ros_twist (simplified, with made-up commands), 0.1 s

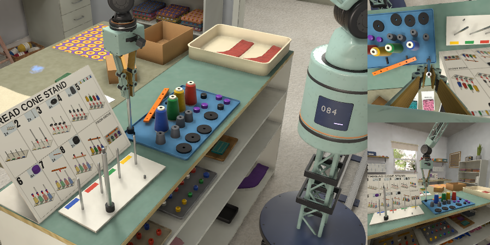R 506 -653 184, 0 0 -100, 98 -21 0, 12. Base. Camera 1592 202 931, -73 -42 -54, -50 87 1

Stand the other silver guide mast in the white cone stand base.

twist: {linear: {x: -0.001, y: 0.001, z: 0.096}, angular: {x: 0.00, y: 0.00, z: 0.00}}
gripper: {position: 0.000}
cmd_vel: {linear: {x: 0.000, y: 0.000}, angular: {z: 0.00}}
